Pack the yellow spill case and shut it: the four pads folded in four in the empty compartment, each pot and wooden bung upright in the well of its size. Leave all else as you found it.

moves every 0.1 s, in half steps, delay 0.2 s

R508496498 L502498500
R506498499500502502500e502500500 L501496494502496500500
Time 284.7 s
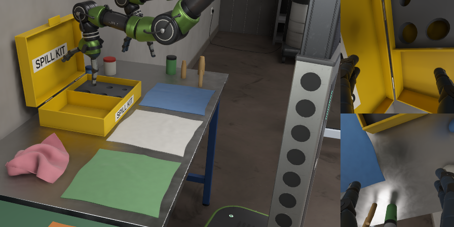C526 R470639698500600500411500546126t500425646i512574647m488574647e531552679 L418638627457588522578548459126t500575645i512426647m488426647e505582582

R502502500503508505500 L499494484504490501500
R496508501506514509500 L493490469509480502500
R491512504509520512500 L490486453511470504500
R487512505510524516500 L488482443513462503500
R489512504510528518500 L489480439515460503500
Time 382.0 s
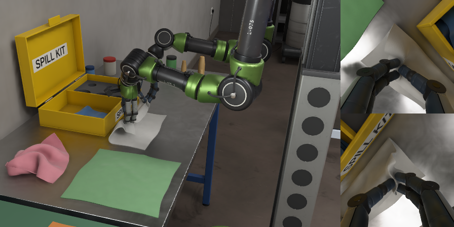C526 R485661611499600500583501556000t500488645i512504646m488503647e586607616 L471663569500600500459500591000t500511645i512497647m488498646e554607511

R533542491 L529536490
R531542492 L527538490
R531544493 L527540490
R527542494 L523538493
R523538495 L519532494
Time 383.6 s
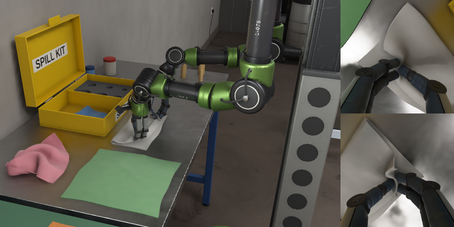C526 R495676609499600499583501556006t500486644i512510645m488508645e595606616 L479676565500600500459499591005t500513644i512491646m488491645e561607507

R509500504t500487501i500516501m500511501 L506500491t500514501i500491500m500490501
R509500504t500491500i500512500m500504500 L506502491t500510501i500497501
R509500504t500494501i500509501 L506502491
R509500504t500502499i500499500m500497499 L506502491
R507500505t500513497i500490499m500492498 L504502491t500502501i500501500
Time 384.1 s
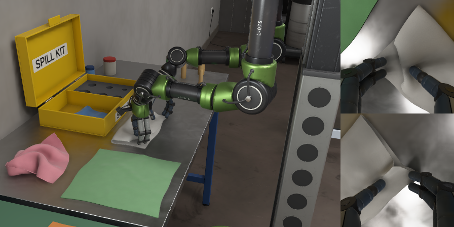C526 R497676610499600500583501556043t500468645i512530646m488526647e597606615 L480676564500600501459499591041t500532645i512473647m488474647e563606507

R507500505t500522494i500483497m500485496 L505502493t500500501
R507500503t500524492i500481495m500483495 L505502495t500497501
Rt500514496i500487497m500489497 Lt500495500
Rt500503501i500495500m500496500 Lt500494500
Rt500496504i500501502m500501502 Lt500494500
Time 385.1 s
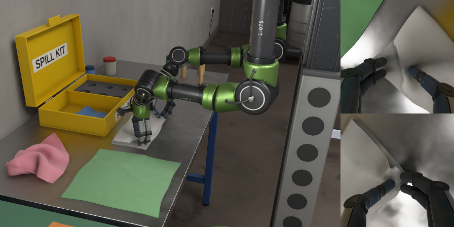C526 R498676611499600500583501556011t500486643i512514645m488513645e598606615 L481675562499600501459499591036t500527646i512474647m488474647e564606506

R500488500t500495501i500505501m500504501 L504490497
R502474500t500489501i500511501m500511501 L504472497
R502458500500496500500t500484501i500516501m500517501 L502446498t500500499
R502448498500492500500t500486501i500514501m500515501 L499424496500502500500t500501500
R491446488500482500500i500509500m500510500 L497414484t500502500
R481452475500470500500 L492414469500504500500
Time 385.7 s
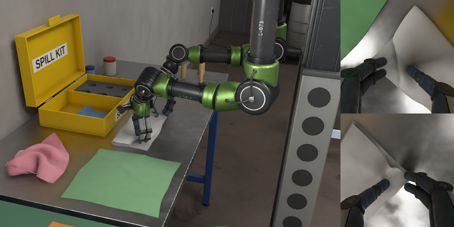C526 R498670611499600500582501558039t500471645i512528647m488527647e599606615 L481668562500600500459500591034t500525645i512474647m488474647e565606506

R470460461500462500500 L484422450500506500500
R462468453502460500500 L479428437
R456476446500460500500 L477434427500506498500
R454482444500458500500 L478438423500506498500
R456490444500458500500 L479442421
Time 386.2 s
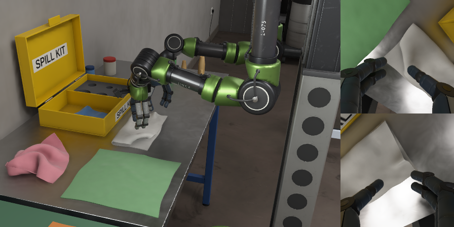C526 R493663605499600500567500574047t500467646i512532646m488532647e590607616 L478654554500600501462499592036t500527646i512474647m488474647e565606507

R458496445500458500500 L481444418498504500500
R460504447500458500500 L483448416498504500500
R460508447500460500500 L484452411498506500500
R466510454498466500500 L486462421
R472510463498472500500 L491472435
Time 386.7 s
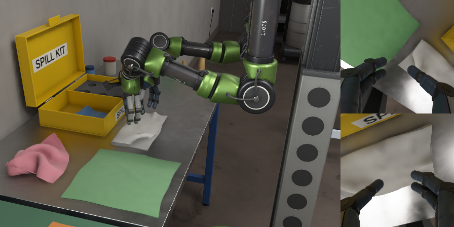C526 R483662594499600501542500591047t500467646i512532646m488532647e576606615 L473642537500600501465499594036t500527646i512474647m488474647e562607509

R483506475498482500500 L493484458
hold
R499500496 L501496494
hold
R502500502500500500500
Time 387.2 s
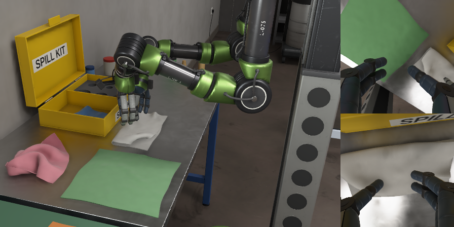C526 R478664587499600500528500596047t500467646i512532646m488532647e570605614 L471638526500600501467499594036t500527646i512474647m488474647e560607510

hold
L502500500500502500500
hold
R502506500e500508500 L502506500e498508500
R502522500e500522500 L504522501e500524500
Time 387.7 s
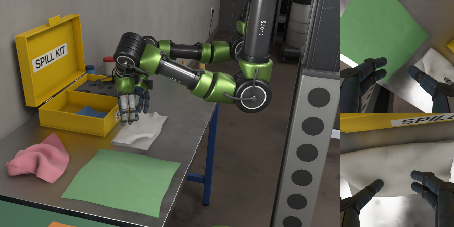C526 R478664588500600500527500596047t500467646i512532646m488532647e570605614 L471638526500600500467500594036t500527646i512474647m488474647e560607510

R502538500e500540500 L504538501e500540500
R502546502e500548500 L502546502e500548500
R502542502e500544500 L502542500e498544500
R502526502e500530500 Le498530500
hold
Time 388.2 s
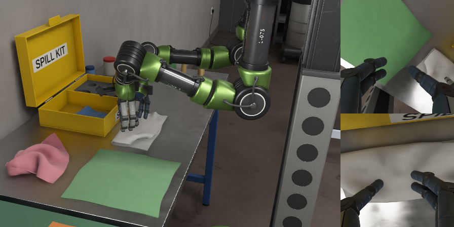C526 R479671588500600500527500596047t500467646i512532646m488532647e570612614 L471645526500600500467500595036t500527646i512474647m488474647e560614510

hold
R502500500 L502500502
R502500500
hold
hold
R506506499
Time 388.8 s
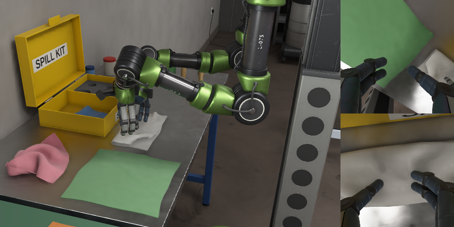C526 R479672588500600500527500596047t500467646i512532646m488532647e570614614 L471646526500600500467500595036t500527646i512474647m488474647e560615510

R509512496
R513518495
R513520493
R511514496
hold
hold
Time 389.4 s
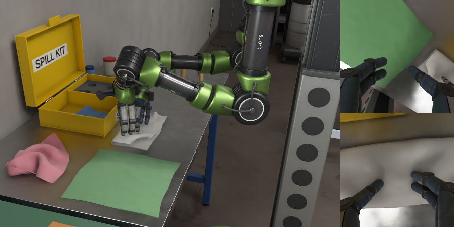C526 R480675587500600500527500596047t500467646i512532646m488532647e571614614 L471646526500600500467500595036t500527646i512474647m488474647e560615510

hold
Rt500505500i500496500m500496500
Ri500495500m500495500
Rt500505500
Rt500506500i500495500m500495500
Rt500506500i500496500m500495500
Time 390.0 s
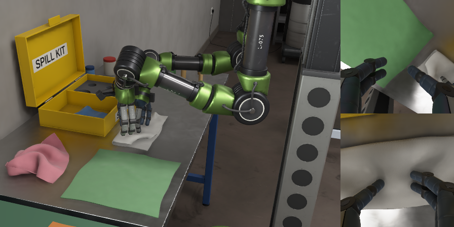C526 R481676586499600500527500596041t500471646i512529646m488529647e571614614 L471646526500600500467500595036t500527646i512474647m488474647e560615510

Rt500506500i500496500m500495500
Rt500506500i500496500m500495500
Rt500506500i500496500m500495500
Rt500506499i500496500m500495500
Rt500506500i500496500m500495500
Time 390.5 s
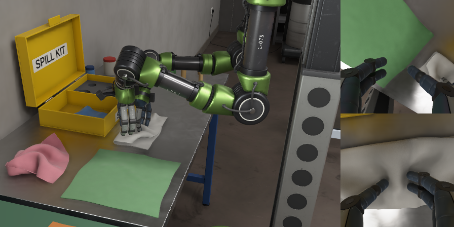C526 R481676586499600500527500596028t500478646i512524646m488523647e571614614 L471646526500600500467500595036t500527646i512474647m488474647e560615510

Rt500505500i500496500m500495500
Rt500505500i500496500m500495500
Rt500505500i500496500m500495500
Rt500505500i500496500m500495500
Rt500505500i500496500m500495500
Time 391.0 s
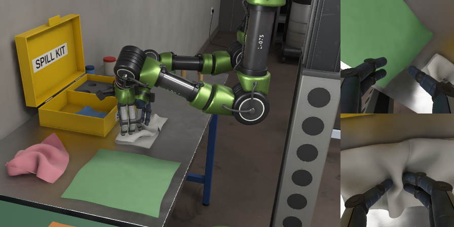C526 R481676586499600500527500596015t500485645i512518646m488517647e571614614 L471646526500600500467500595036t500527646i512474647m488474647e560615510

Rt500505500i500496501m500495500
Rt500506500i500496501m500494500
Rt500501499i500495500m500494499
Rt500501499i500494499m500493499
Ri500493499m500492499
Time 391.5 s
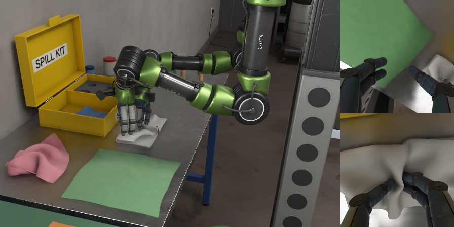C526 R481675586499600500527500596007t500489647i512514647m488513648e571614614 L471646526500600500467500595036t500527646i512474647m488474647e560615510

hold
Ri500495500m500494500
Ri500495500m500493499
Rt500502499i500494499m500498499
Ri500494499
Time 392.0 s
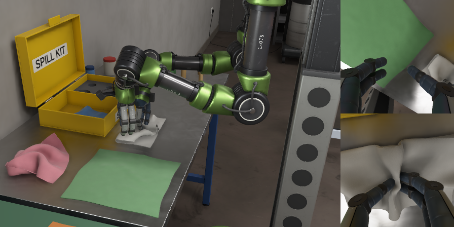C526 R481675586499600500527500596004t500487646i512509647m488508648e571614614 L471646526500600500467500595036t500527646i512474647m488474647e560615510

Ri500493499
Rt500506497i500496498m500495498
Rt500516493i500489495m500487495
Rt500524487i500483490m500481491
Rt500526486i500480490m500480490
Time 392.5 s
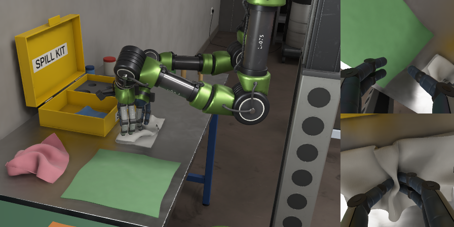C526 R481675586499600500527500596002t500487646i512506647m488506647e571614614 L471646526500600500467500595036t500527646i512474647m488474647e560615510

Ri500481490
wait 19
R502492502
R502478502
R502460500
R502444500
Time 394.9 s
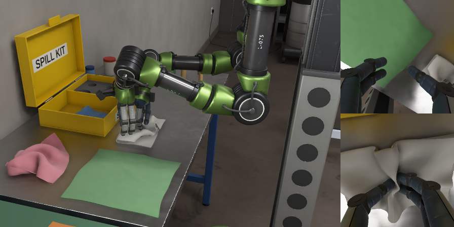C526 R481674586500600500527500596000t500489645i512505646m488504646e571614614 L471646526500600500467500595036t500527646i512474647m488474647e560616510

R502434500
R502432502
R502440502
R502452502
R502470500
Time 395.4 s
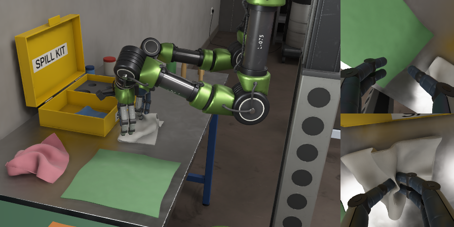C526 R481662586499600500527500596000t500489645i512505646m488504646e571614614 L471646526500600500467500595036t500527646i512474647m488474647e560615510

hold
R502494500
hold
hold
R502484500
R502468498
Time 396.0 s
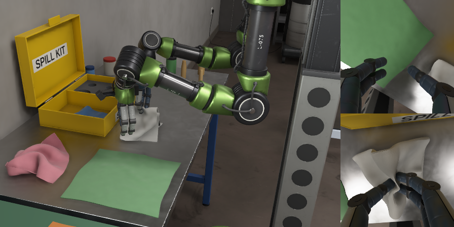C526 R481659586500600500527500596000t500489645i512505646m488504646e571614614 L471646526500600500467500595036t500527646i512474647m488474647e560615510

R499446496
R496432493
R491422488
R486418482
R479420478
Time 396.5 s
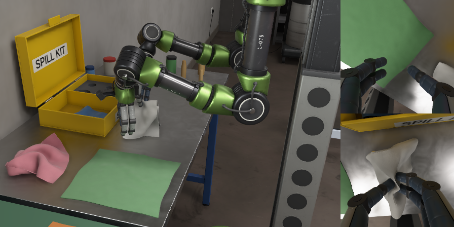C526 R480648585499600500527500596000t500489645i512505646m488504646e568614613 L471646526500600500467500595036t500527646i512474647m488474647e560615510

R472424475
R473438477
R477452480
R487472488
hold
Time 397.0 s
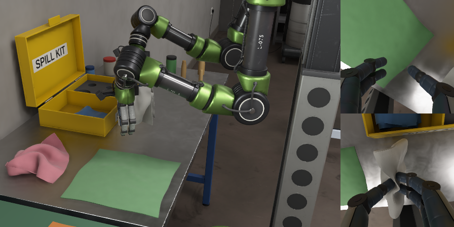C526 R474633580499600500527500596000t500489645i512505646m488504646e559611611 L471646526500600500467500595036t500527646i512474647m488474647e560615510

hold
hold
hold
R500498500
hold
